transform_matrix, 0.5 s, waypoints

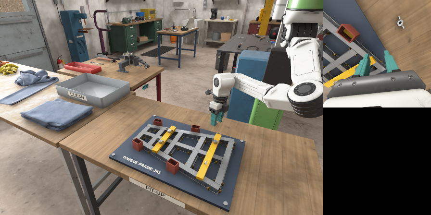R 511 -245 103, 0 0 -100, -93 36 0, 42. Base. Camera 1355 -92 658, -75 -43 -50, -49 87 -1
matrix: -0.364 -0.932 0.001 0.511 -0.932 0.364 0.000 -0.245 -0.001 -0.001 -1.000 0.103; gripper: 0.042
base: 0.000 0.000 0.000

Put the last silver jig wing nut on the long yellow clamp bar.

matrix: 0.034 -0.999 0.002 0.394 -0.999 -0.034 0.002 -0.277 -0.002 -0.002 -1.000 0.087
